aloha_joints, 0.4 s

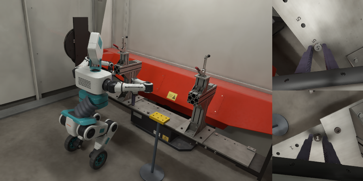R joints 98 58 -105 123 -91 81 -77, 377 -238 42, 0 0 -100, 63 78 0, 30. L joints 100 33 -118 61 109 -76 82, 594 298 41, 0 0 -100, -86 51 0, 30. Torso joints 40. Base. Camera -1185 -1350 1043, 75 52 -41, 60 -80 7
[1.752, 0.575, -2.054, 1.056, 1.897, -1.320, 1.439, 0.24, 1.715, 1.020, -1.837, 2.143, -1.587, 1.406, -1.353, 0.24, 0.040, 0.000, 0.000, 0.000]

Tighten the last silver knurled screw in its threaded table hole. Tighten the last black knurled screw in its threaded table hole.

[1.770, 0.554, -2.132, 1.048, 1.957, -1.277, 2.379, 0.24, 1.710, 1.013, -1.860, 2.137, -1.601, 1.387, -2.305, 0.24, 0.040, 0.000, 0.000, 0.000]
